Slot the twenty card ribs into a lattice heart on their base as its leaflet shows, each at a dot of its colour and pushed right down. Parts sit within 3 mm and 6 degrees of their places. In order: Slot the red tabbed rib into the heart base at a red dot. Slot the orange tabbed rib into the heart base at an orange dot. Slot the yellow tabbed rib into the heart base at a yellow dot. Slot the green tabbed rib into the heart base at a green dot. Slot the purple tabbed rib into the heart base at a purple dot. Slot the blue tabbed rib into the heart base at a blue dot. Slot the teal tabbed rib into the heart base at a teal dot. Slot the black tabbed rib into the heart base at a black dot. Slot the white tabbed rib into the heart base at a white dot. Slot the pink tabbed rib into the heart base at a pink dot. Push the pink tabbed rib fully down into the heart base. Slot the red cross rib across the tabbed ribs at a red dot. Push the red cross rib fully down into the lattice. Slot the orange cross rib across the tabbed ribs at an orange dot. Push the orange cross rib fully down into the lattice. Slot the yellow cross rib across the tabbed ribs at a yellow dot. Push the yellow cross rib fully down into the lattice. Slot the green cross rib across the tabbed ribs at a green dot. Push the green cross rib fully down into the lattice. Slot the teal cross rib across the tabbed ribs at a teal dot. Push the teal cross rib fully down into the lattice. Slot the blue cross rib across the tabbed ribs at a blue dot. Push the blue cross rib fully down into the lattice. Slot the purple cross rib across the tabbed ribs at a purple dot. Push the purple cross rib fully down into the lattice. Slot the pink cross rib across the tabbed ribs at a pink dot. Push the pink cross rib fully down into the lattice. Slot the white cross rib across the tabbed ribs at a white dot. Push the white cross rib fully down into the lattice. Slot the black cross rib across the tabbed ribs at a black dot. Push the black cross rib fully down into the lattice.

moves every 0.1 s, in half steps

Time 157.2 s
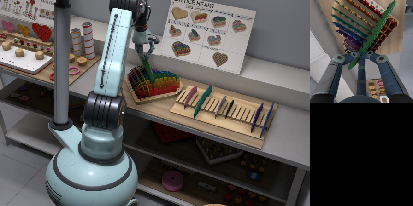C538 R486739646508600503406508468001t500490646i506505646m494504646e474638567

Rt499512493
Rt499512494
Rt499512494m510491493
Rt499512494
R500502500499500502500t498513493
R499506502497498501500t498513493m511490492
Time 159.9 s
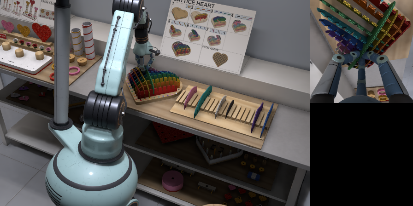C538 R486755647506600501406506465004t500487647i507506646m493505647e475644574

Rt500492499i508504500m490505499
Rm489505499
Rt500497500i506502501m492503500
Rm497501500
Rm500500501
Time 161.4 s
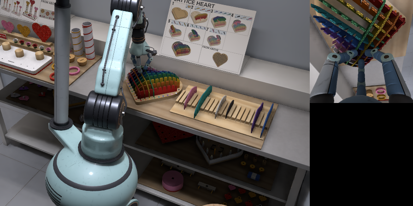C538 R482755645506600501406506465022t500481647i516509647m483510647e474643573

R500510500
hold
hold
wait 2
R503488497497502501500t500502500i497498499m503498499
R512474492498504499500t500505498i493496497m507496497
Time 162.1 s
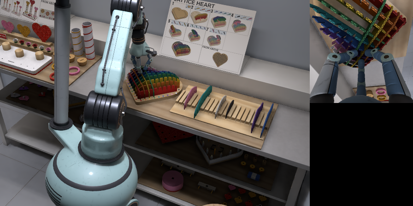C538 R483754645506600501406506466021t500482647i516509647m484509647e474643573

R539474476500514500500t500509496i488493494m512493494
R569482458500524500500t500510495i487493493m513493493
R586492447501528498500t500498501i502501501m498501501
R591498445501530498500t500499501i500500501m500500501
R591498446501530498500t500495503i507505504m494504504
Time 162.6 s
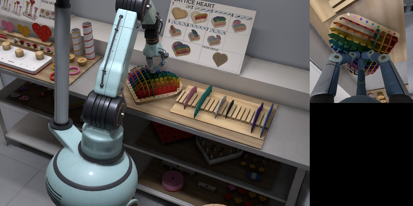C538 R498750636507600500402507483004t500488644i508504643m492504643e481638565

R591500445501530498500m495503503
R592500443499532497500t500497502
R594500443499532497500i502501501
R591500445499530497500
R592500443499530497500
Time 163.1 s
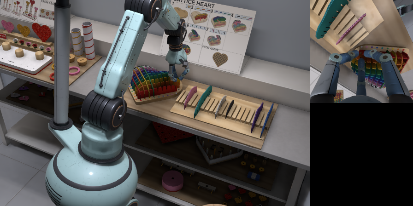C538 R527750619507600498402508516015t500484647i513508646m487507646e490636558

R591500445499530497500
R591500445499530497500
R585504449499528497500
R572512456499524497500
R541524477501514498500
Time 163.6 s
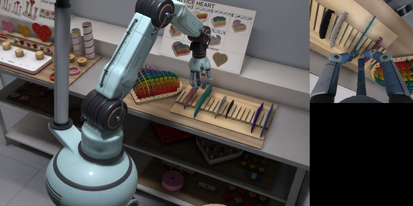C538 R550751605508600496409509541015t500484647i514508646m487507646e499638553

R514532490501506498500
R501526498
R497516501
R499508502
R500502500
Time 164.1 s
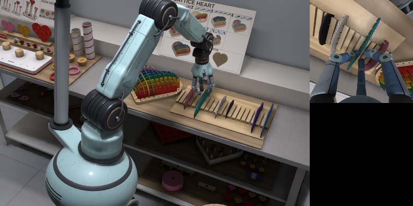C538 R552757604508600496410509544015t500484647i514508646m487507646e502641555

hold
hold
hold
R503504499501500503500
R503508497502500505500
R501514496502500505500
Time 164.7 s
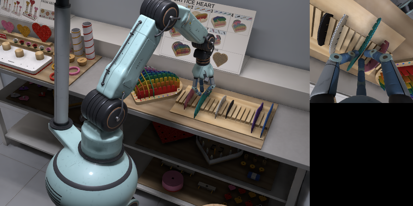C538 R552758603506600497410507544015t500484647i514508646m487507646e503641555

R501520498
R500520500
R500512500
R500506500
hold
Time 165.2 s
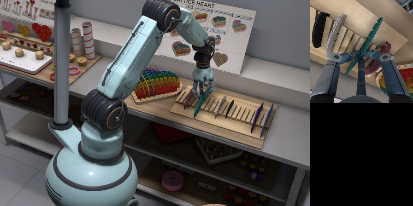C538 R552762603505600497410506544015t500484647i514508646m487507646e504643556

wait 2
Rt500505500i496498500m504498500
hold
Rt500505500i496498500m504498500
Rt500501500i496497500m504498500
Ri495497500m500499500
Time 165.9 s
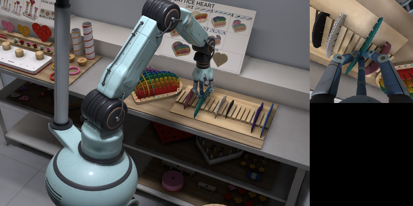C538 R552762603505600497410506544007t500488647i510506647m490506647e504643556

Ri495497499m499500499
Rt500502499i498498499m502499499
Rt500507497i494496496m507496497
Rt500511495i489493493m512493494
Rt500513494i487491491m513492492
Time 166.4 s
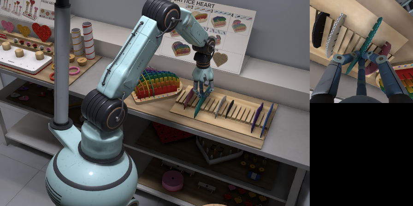C538 R552762603505600497410506544002t500489647i506505646m493505646e504643556

R500492500
R500480500m512492492
R500460500
R500438500
R495420502
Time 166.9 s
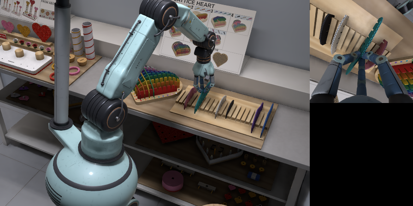C538 R552753603506600498410506544001t500490647i505505646m494505646e501639553

R486414510499496502500
R466426523500486500500
R440454540500476500500
R422478550498470499500
R416492554498468499500
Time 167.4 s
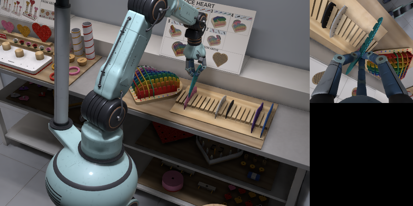C538 R540737611506600498404507529001t500490647i505505646m494505646e492632550

R415498556500466500500
R415500556502466501500
R416500554502468501500
R416498554500466500500
R414498558500466500500
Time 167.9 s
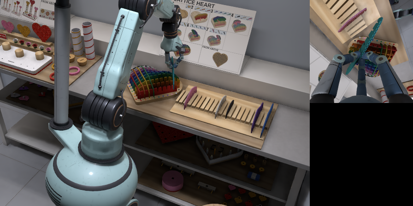C538 R518736625508600500400508500001t500490647i505505646m494505646e484632555

R415500556500468500500
R421500551502470501500
R427498547502472501500
R447504533500478500500
R469514520502488501500
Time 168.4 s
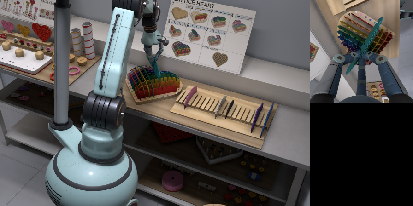C538 R496736639508600502405509470001t500490647i505505646m494505646e477634562

R488518508501494503500
R497514501
R500508500
hold
hold
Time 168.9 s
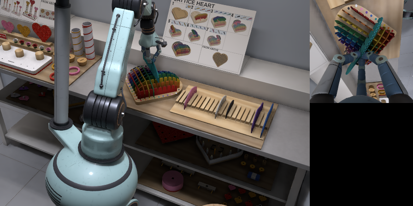C538 R494740640507600503406508468001t500490647i505505646m494505646e477635563

hold
R502508501
R501516503500502500500
R499522502
R499526502
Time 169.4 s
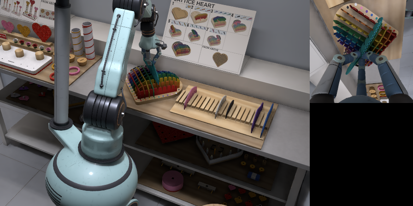C538 R494743641507600503405508468001t500490647i505505646m494505646e477636565

R500534500
R500540500
R500540500
R500538500i488492492
R500526500
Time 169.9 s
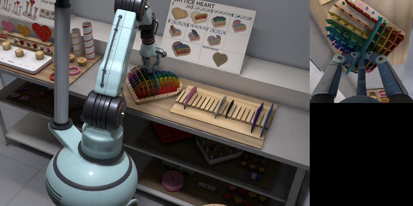C538 R494753641507600503405508469001t500490647i505505646m494505646e478640569

R500514500
hold
hold
R500502500
hold
hold
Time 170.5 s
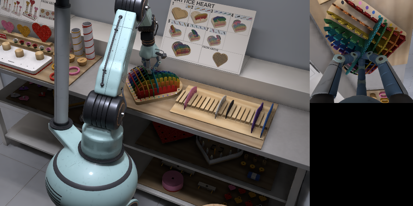C538 R494754641507600503405508469001t500490647i505505646m494505645e478641569

hold
Rt500506497i494496496m506496497
Rt500499500i499500500m501500500
Rt500498500i502501500m498501500
Rt500496500i503502500m496502500
Rt500492499i509505499m491505500
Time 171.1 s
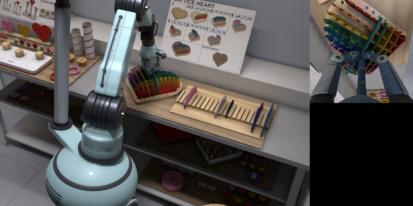C538 R494754641507600503405508469006t500486647i508506646m492506645e478641569

Ri508504500m489505501
Rt500497499m493503501
Ri503501501m497501501
R500498500t500501500i502500500
R498498499
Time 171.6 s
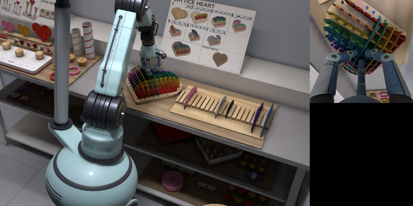C538 R494754641507600503405508469022t500481646i516510646m483510646e478641569

R498490499499500502500i501500500
R500476500
R507474503
R516486508
R518500509
